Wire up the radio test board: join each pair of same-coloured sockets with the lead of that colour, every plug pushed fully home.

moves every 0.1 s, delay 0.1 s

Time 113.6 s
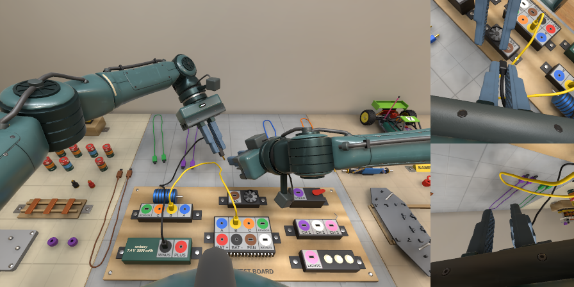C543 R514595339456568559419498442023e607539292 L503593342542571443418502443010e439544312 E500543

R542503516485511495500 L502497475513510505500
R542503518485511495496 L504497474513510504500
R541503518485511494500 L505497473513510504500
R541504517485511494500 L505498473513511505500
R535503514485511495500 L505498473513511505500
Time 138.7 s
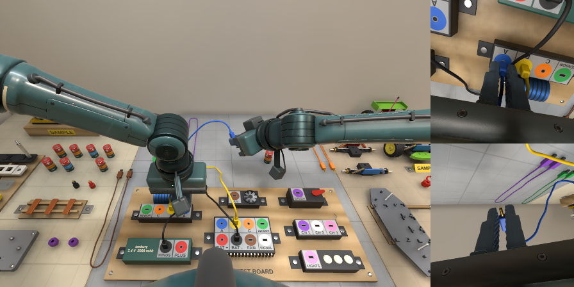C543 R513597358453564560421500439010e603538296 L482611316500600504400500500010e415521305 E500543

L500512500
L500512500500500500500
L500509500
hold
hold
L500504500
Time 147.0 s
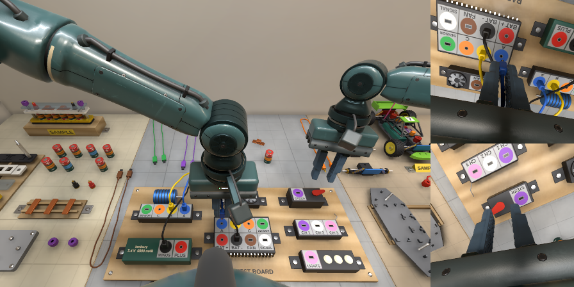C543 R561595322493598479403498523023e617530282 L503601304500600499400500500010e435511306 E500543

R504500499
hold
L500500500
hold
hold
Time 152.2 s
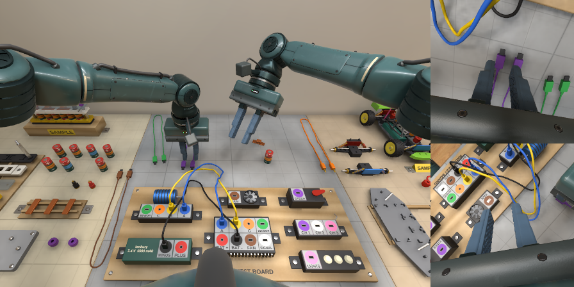C543 R514585344460576449421500562026e575537309 L483614356500600499400500501021e429531310 E500543

hold
L501500500
L501502499
L502509496
L503516493
L503518494500499500500
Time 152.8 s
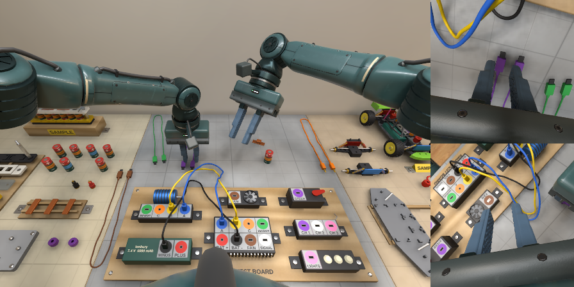C543 R514585344460577449421500562026e576537309 L483616355500600500400500500021e429532310 E500543

L501515497
L500509500
hold
L500501500
L500500499500500500479
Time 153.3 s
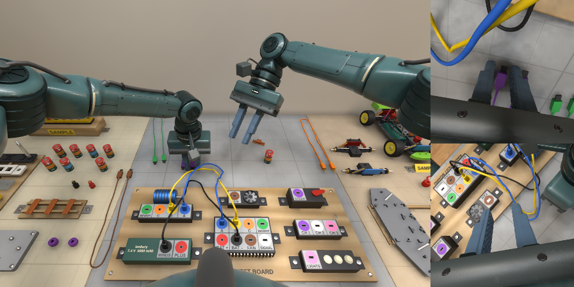C543 R514585344460577449421500562026e576537309 L484623353500600500400500500021e430536311 E500543

hold
L500500500
hold
hold
hold
L500486500501501500500
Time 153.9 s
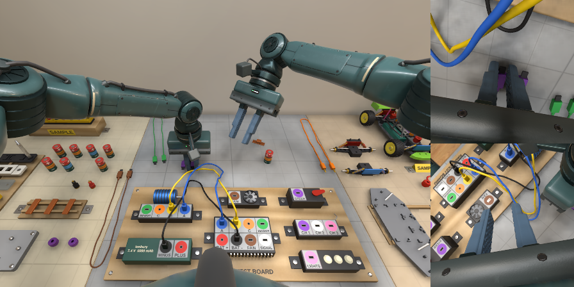C543 R514585344460577449421500562026e576537309 L484623353500600500400500500012e430536311 E500543

L500471499502502499500e492479497
L500461497505504498500e486470494
R500499500 L499460495509506497500
L498469494512508496500
L498482494513510496500
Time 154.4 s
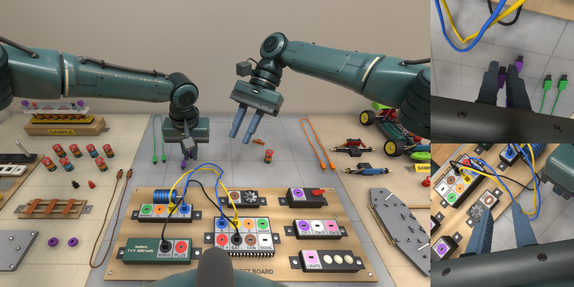C543 R514585344460577449421500562026e576537309 L483608352503600508400502506012e423525308 E500543

L499490495513511495500
L500492495514511495500
L500494494514510495500
R498500500 L499495494514510495500e483492490
R487500500 L499496494514510495500
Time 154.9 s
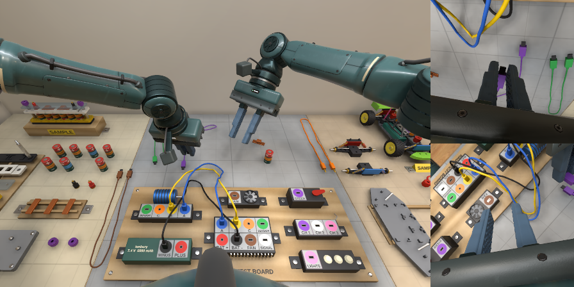C543 R514585344460577449421500562026e576537309 L483601349515594532404507526012e411518302 E500543

R475500500 L500496494514510496500
R464501500e472500505 L500497494513510496500
R457500500e464499505 L500497494513511495500
R456500500e460500504 L499497493514511495500
R460500500 L499496493514510495500
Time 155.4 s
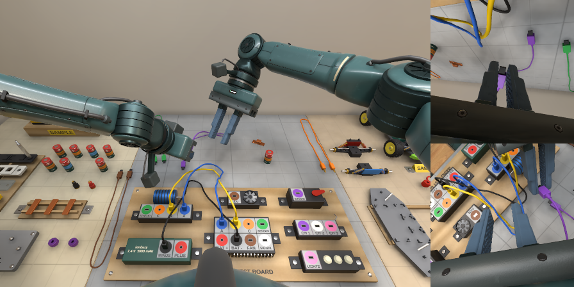C543 R499585344460577449421500562026e563537311 L482599345532581549412506547012e401520297 E500543

R468500500 L500496494515510495500
R478500499 L499496494514509496500
R489500500 L499498496508506498500
L501499499503502499500
hold
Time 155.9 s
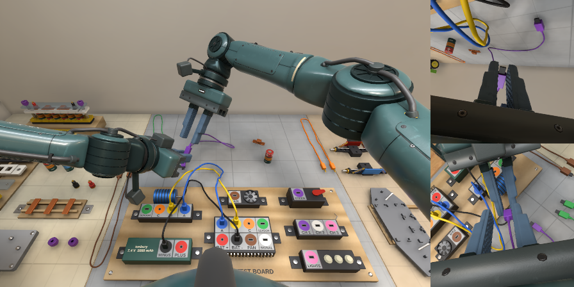C543 R484585344461577449421500562026e549538311 L482597342546565560421501561012e390530291 E500543

hold
hold
R500510502
R500521503
R499522501
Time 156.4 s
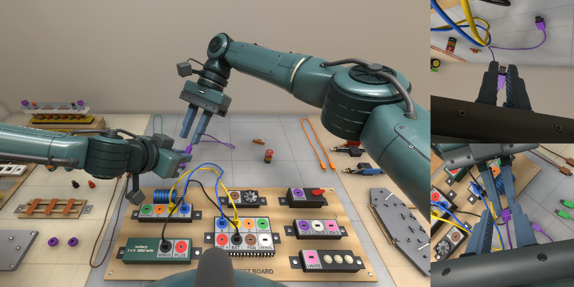C543 R484586345460577450421500562026e548539311 L482597342547564560421500562012e390530291 E500543

R498516498
R498509497
R499504499
hold
hold
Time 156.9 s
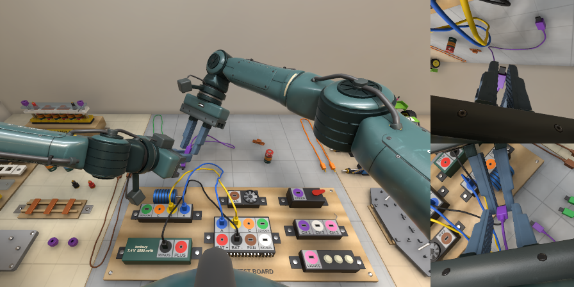C543 R483594344460577449421500562026e547543311 L482597342547564560421500562012e390530291 E500543

R500499500500500500474
hold
hold
R500500500
hold
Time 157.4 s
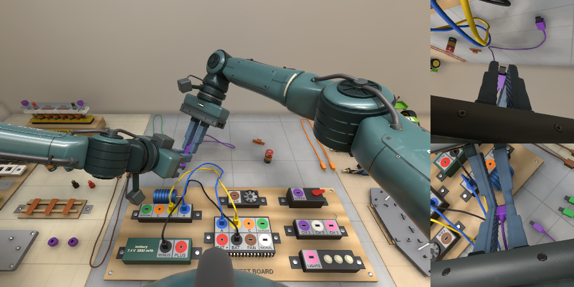C543 R483594344460577449421500562012e547543311 L482597342547564560421500562012e390530291 E500543

hold
L499500500500500500513
hold
L500500500
hold
hold
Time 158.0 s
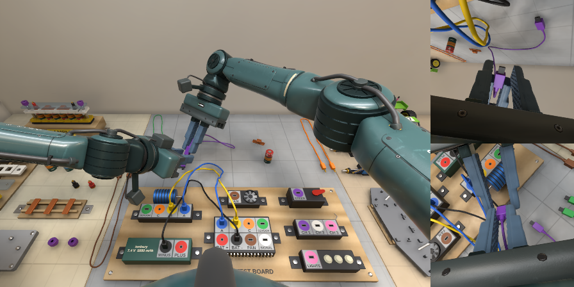C543 R483594344460577449421500562012e547543311 L482597342547564560421500562025e390530291 E500543

hold
R509497504502498499500
R519494507505495498500 L499500499
R525495505509492497500e521485502 L493497495496500502500e500485497
R526499499511490496500e529482502 L488495491493499505500e500474495
R526500495512489496500 L488496496489499508500e507473499
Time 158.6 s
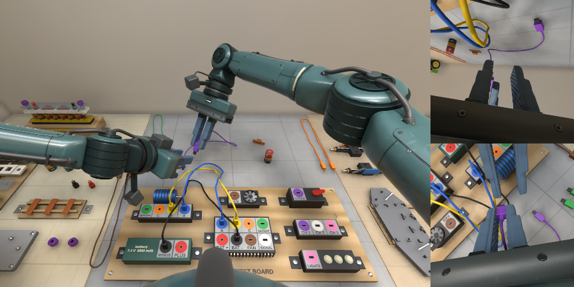C543 R490592346466581453417498556012e552540311 L481597341546566559421501562025e390528290 E500543

R525501494512488496500 L490500503486498510500e514478505
R524502494512488496500 L493500509484498511500e516484509
R523502493512488496500 L494502509484498511496e517492511
R523501493512488496500 L495502509484498511500e520494513
R523501493511489495500 L495502509484498511500
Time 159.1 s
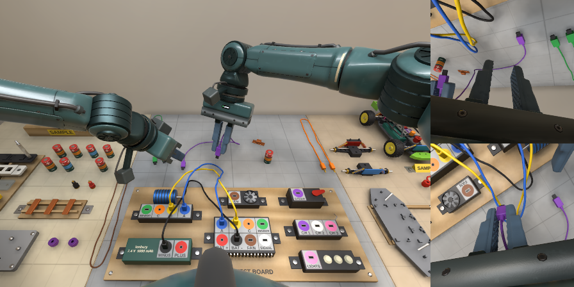C543 R503593342481593468407494535012e568531310 L476596343530586541419501559022e396518293 E500543

R523502493511489495500 L495503509484498511500
R523502493512489496500 L495505508484498511500
R523502494512489496500 L495507508484498511500
R522503494511489496500 L495510508485498510500
R519505494510490496500 L496516506488498508500
